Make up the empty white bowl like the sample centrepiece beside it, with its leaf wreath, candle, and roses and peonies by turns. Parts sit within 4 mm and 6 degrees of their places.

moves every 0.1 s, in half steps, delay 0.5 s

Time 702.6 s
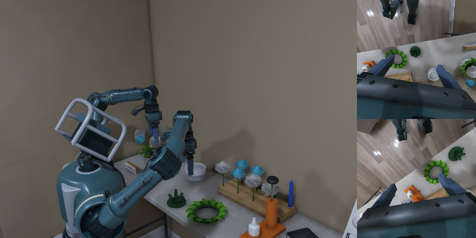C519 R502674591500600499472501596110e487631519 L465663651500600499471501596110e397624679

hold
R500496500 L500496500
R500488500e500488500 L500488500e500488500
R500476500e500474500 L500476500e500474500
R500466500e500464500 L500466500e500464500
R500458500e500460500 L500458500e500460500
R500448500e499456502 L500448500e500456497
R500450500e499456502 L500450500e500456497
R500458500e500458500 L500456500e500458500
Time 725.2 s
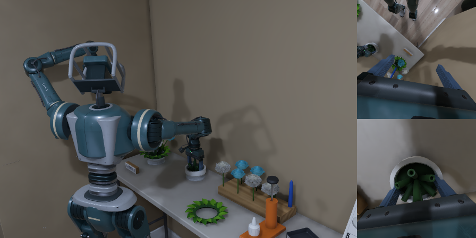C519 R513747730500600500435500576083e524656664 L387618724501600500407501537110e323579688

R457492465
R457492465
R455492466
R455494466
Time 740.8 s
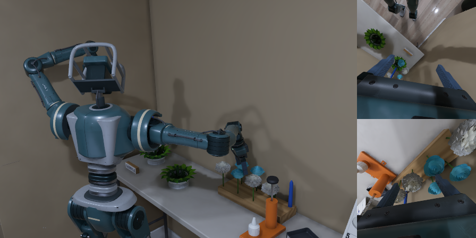C519 R570706644519598504485499599094e534639572 L387618724501600500407501537110e323579688

hold
hold
R506516500497500500500
R511530499
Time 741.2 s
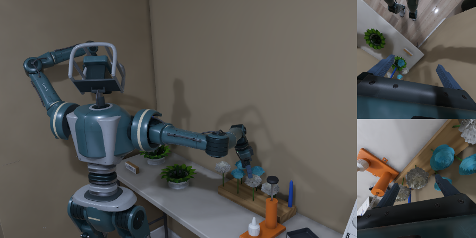C519 R574708641521598503489499599094e533639571 L387618724501600500407501537110e323579688

R516538500497500500500
R520538502
R521536503
R521536503
R521532503
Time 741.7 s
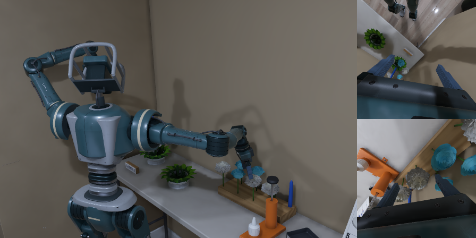C519 R574710641521598502489500599094e533639572 L387618724501600500407501537110e323579688

R517526502
R510514501
hold
hold
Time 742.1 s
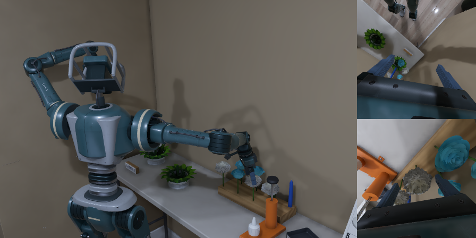C519 R579718641521598501489501599094e536639576 L387618724501600500407501537110e323579688

R500500500500500500497
R500500500500500500496
R500500500500500500497
hold
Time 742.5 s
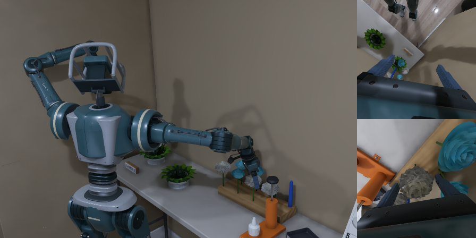C519 R582723641521598501489501599094e538639580 L387618724501600500407501537110e323579688

R500500500500500500497
hold
R500500500500500500497
hold
hold
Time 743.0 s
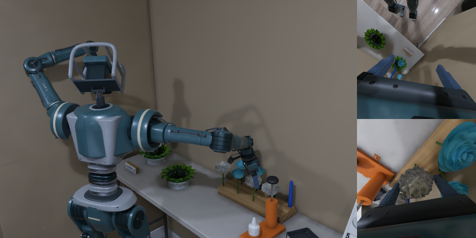C519 R582723641521598501489501599088e538639580 L387618724501600500407501537110e323579688

hold
R500480500
R498460499
R498446499
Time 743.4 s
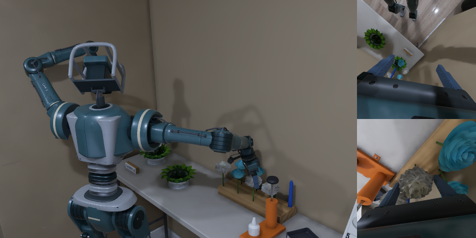C519 R582723641521598501489501599085e538639580 L387618724501600500407501537110e323579688

R497440500
R486442501499496502500
R472452505500490503500
R465470507499488504500e491506486
R466486505499488504500e494506492
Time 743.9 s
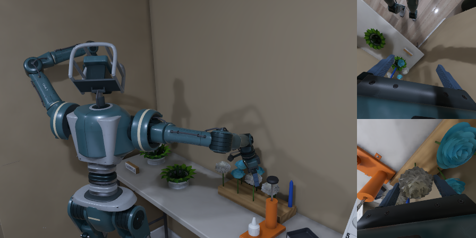C519 R582719641521598501489501599085e537639578 L387618724501600500407501537110e323579688

R480496504e495504496
hold
hold
hold
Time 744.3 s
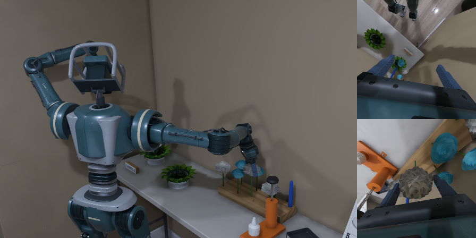C519 R578706642520598502485501599085e535639574 L387618724501600500407501537110e323579688

R480500504499494502500
R460498510497488503500
R436496515496480505500
R416496522495472506500
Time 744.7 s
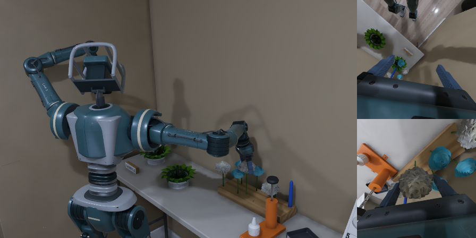C519 R574704643518598503480501598085e534640573 L387618724501600500407501537110e323579688

R405498529493468508500
R403498535492466506500
R402498539490466505500
R402498542490466505500
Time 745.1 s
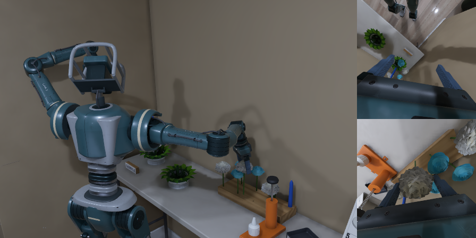C519 R570704644517599502475502597085e534639573 L387618724501600500407501537110e323579688

R405496544489466504500
R408494547490466502500
R408496550490466499500
R410496551490466499500e527496609
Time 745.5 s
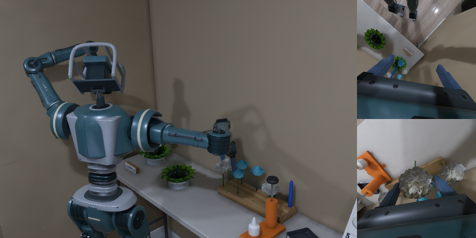C519 R547703651512599500450506587085e537639577 L387618724501600500407501537110e323579688

R413494557490468499500e519492623
R416494559490468496500e507492631
R416494559490466494500e495498636
R417494561491466495500e479496636
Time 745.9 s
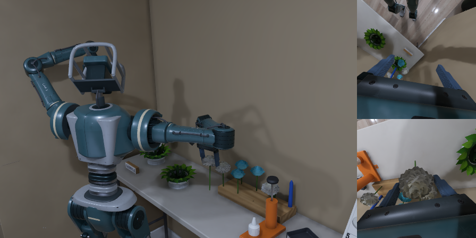C519 R529703659511599496432510572085e541639589 L387618724501600500407501537110e323579688

R420496563492468493500e466496633
R421496566492468491500e453496632
R421496569492466491500e441494624 Le499500502
R424496572495466490500
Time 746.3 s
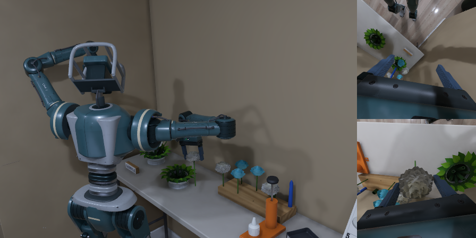C519 R509702671515598491416517552085e545638616 L387618724501600500407501537110e323579688

R427498571496466489500
R427500571495466488500
R427502574496466486500e406472585
R430504574498468487500e404468573
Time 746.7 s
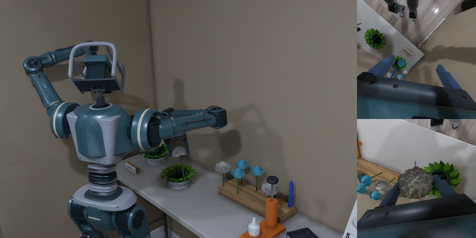C519 R492700685524597489407526528085e538637646 L387618724501600500407501537110e323578688

R435506571499470489500
R443508562501472490500
R458508545501478493500
R474506530501486496500
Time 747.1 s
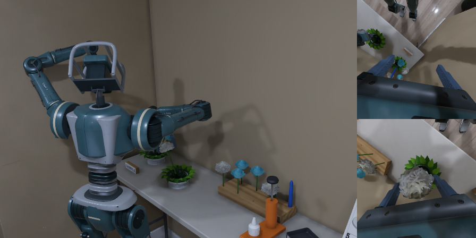C519 R475700701534594492406535502085e521636669 L387618724501600500407501537110e323578689

R487504515
R496502505501498498500
hold
hold
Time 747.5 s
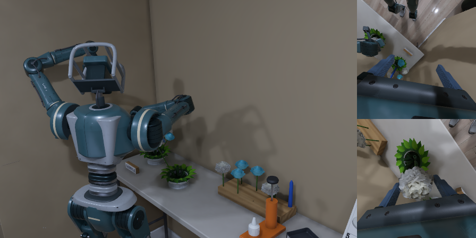C519 R460702718545589501413544478085e498633684 L387618724501600500407501537110e323579688

hold
hold
hold
R507508495
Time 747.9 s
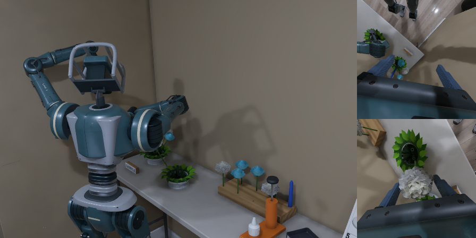C519 R457702721546588503415546475085e496633685 L387618724501600500407501537110e323579688

R512516492500498497500
R514516491
R509514492500500497500
R508516497
R509518502
R512520505
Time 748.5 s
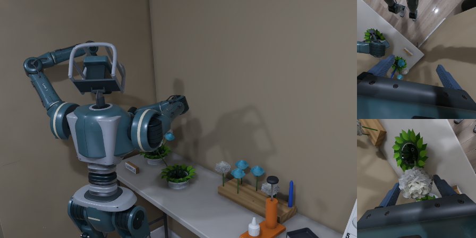C519 R458703720547588503415546475085e496634685 L387618724501600500407501537110e323579688

R513520503
R516524500
R518528495
R518530492
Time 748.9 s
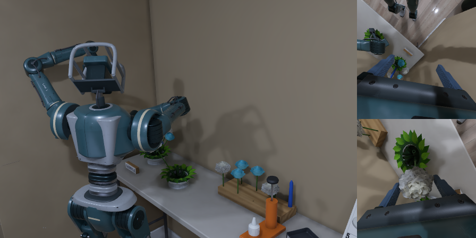C519 R460706719548587504416548474085e498635685 L387618724501600500407501537110e323579688

R517528493
R511516496
hold
hold
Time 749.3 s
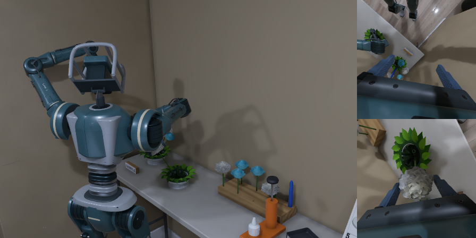C519 R464712719548587503416547474085e500638684 L387618724501600500407501537110e323579688

hold
R501504498498500499513
hold
hold
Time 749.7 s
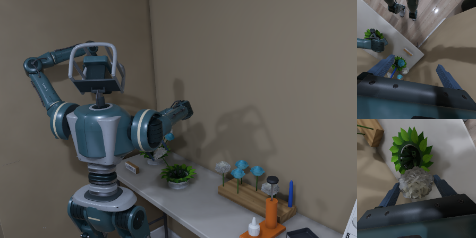C519 R466716718548588504416547474085e501640683 L387618724501600500407501537110e323579688

hold
hold
hold
R490480499
R479460500
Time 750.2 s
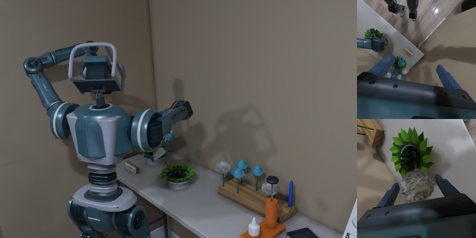C519 R466717718549587503416548474098e501640683 L387618724501600500407501537110e323579688

R469444499
R469434496502502501500
R495430482503512505500
R528432466503522508500e542442473
R560450456504530511500e568448456
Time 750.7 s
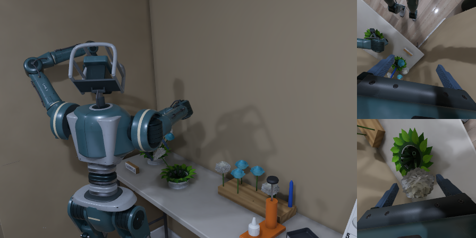C519 R465714718549587503416548474098e501639683 L387618724501600500407501537110e323579688

R582472452504534511500e587472441
R592486453505536510500
R596492454506536511488
R596496454508536509500
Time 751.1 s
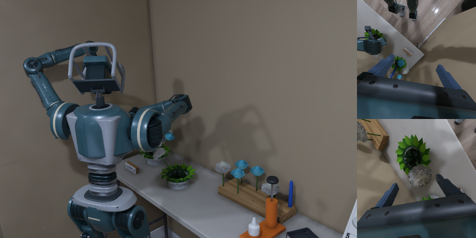C519 R462699715547588502414546480098e500632683 L387618724501600500407501537110e323579688

R598498455506536508500
R599502457506534508500
R599504460509534508500
R599506460510534506500
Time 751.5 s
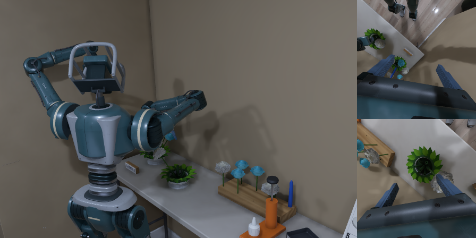C519 R480693705538592495408539505098e518624671 L387618724501600500407501537110e323579688

R599506460509534505500
R601508461509534505500e527514399
R601510464510534504500e518512407
R601512464511534502500e511516411
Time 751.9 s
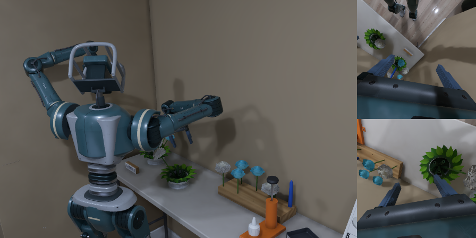C519 R501693695530595491410531531086e535626650 L387618724501600500407501537110e323579688

R601512464513534503500e506518415
R600514462513534503500
R601516464513534501500
R601518464511534499500
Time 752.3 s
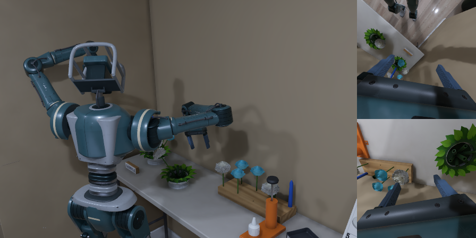C519 R524695686522597492421523556086e544630627 L387618724501600500407501537110e323579688

R600520465511534499500
R600524465514534499500
R598524464515534498500
R587526465511530496500
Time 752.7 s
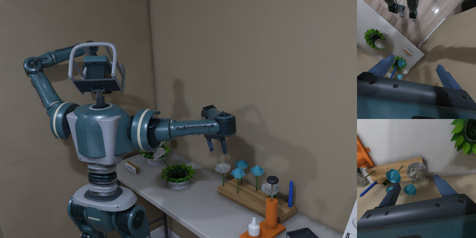C519 R546698678518598496438515577086e545633608 L387618724501600500407501537110e323579688

R573524468508524497500
R551518478507518498500
R530512487505512497500
R517506493503506497500
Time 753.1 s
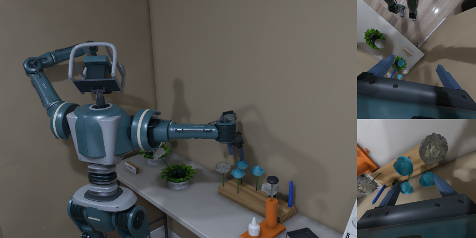C519 R568703670518598501460506592086e544637598 L387618724501600500407501537110e323579688

R510504495
R504502498500502500500
hold
hold
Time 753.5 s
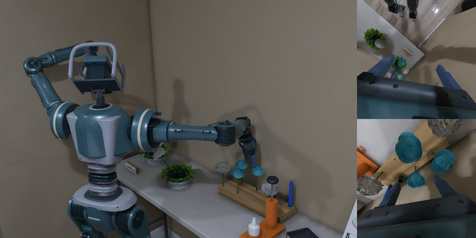C519 R582707664519598504477501597086e543638594 L387618724501600500407501537110e323579688

R506512502
R511526502499498502500
R514536502
R514538505
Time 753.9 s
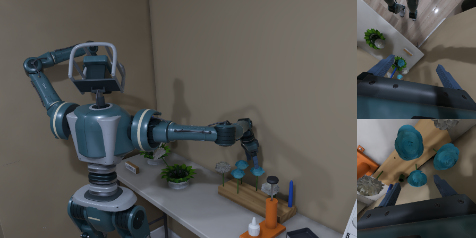C519 R584708663520598504479500598086e543638594 L387618724501600500407501537110e323579688

R516538503
R516538503498500499497
R514534502498500499496e506500524
R510526504500500500497e504498520
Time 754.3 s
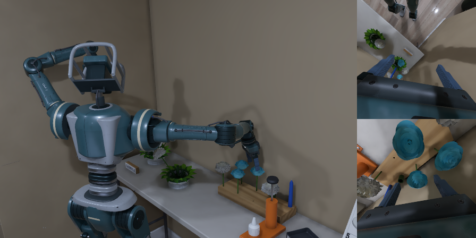C519 R586713664520598504478500598086e543639597 L387618724501600500407501537110e323579688

R506514502
R502504501501500498497
R500500500
R501500498500500500497
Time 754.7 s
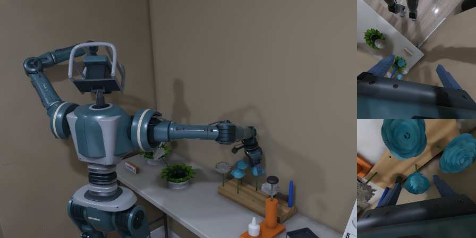C519 R589721664520598503478501598082e544640600 L387618724501600500407501537110e323579688

hold
R500500500500500500497
hold
R498500499500500500497
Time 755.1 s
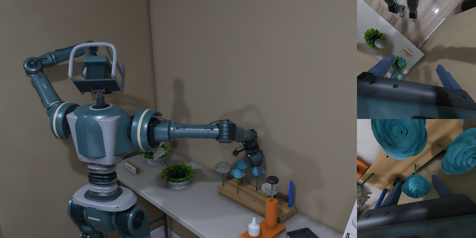C519 R590723665520598504478501598078e545640603 L387618724501600500407501537110e323579688

hold
R500500500500500500497
hold
R500500500500500500497
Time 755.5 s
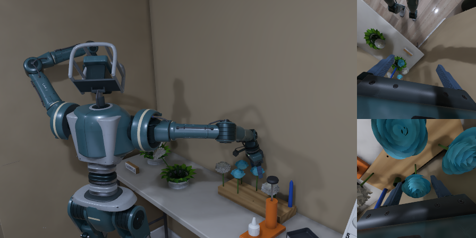C519 R590723665520598504478501598072e545640603 L387618724501600500407501537110e323579688

hold
hold
R500500500500500500497
hold
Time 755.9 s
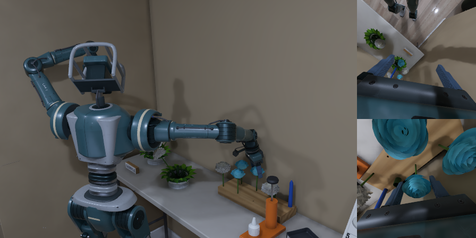C519 R590723665520598504478501598066e545640603 L387618724501600500407501537110e323579688

hold
R500482500
R500462500
R500448500
R499442502
R497440500
R497442497
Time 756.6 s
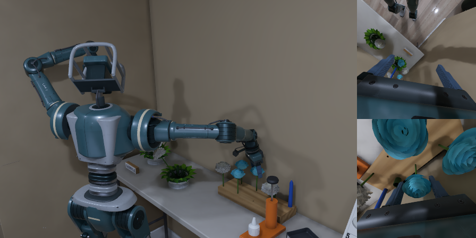C519 R590723665520598504478501598064e545640603 L387618724501600500407501537110e323579688

R494450498
R493462499
R496480499500500497500
hold
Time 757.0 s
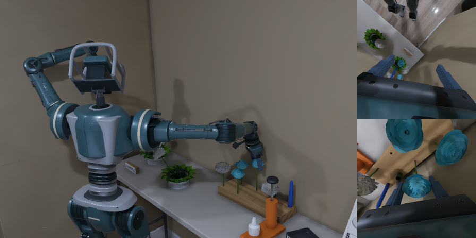C519 R590710665520598504478501598063e544638598 L387618724501600500407501537110e323579688

hold
hold
R494484500500498500500
R486462501500496500500
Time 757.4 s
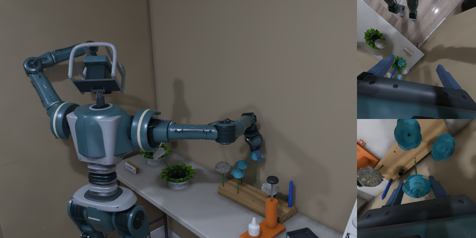C519 R589701664521598504478501598063e543637596 L387618724501600500407501537110e323579688

R473438506498492499500
R463424512498488499500
R452422522497484500500
R440426532496482502500
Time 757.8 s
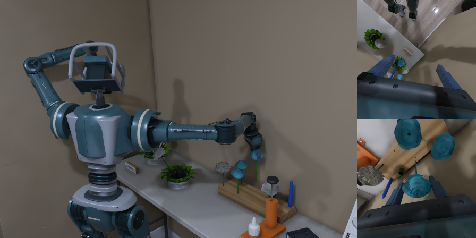C519 R589701664522598504478501598063e543637596 L387618724501600500407501537110e323579688

R432438544495478503500
R427452553493474505500e506472542
R423466560493470508500
R420476563492470509500
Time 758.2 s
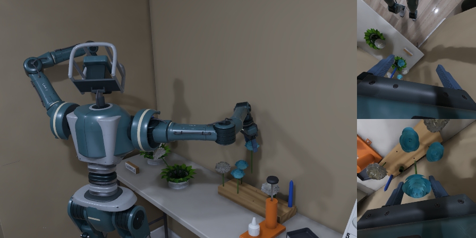C519 R582687666522597505471502596063e543636593 L387618724501600500407501537110e323579688

R419490565489470509500
R419500568489470509500
R421508566489472509500
R420512563488472508500
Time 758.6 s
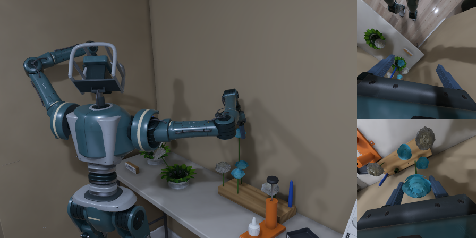C519 R567674676519598504454505589063e544633599 L387618724501600500407501537110e323579688

R420516563488472508500
R420522563488472508500e480486586
R420526560486474507500
R420526558488474505500
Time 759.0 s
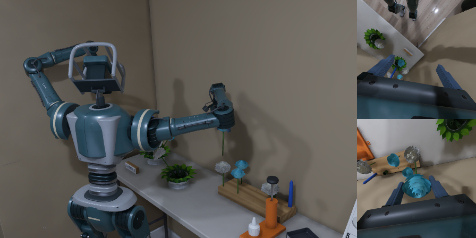C519 R549672691512599500435508575063e544627614 L387618724501600500407501537110e323579688

R421530556488474505500
R421532556488476505500
R421534553488476505500
R423536552487476502500
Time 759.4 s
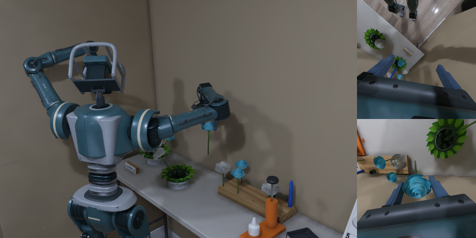C519 R531676705507599492420510559063e541624633 L387618724501600500407501537110e323579688

R421538550487478502500
R420538549487478502500
R421540548489478501500e422516570
R424540545489480501500e415518566
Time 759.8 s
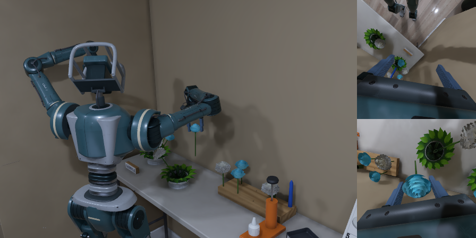C519 R514683717506598482410512541063e533625652 L387618724501600500407501537110e323579688

R426538542490482499500e413526557
R433536537490482499500e414534547
R452526527493486499500
R469516518497492500500
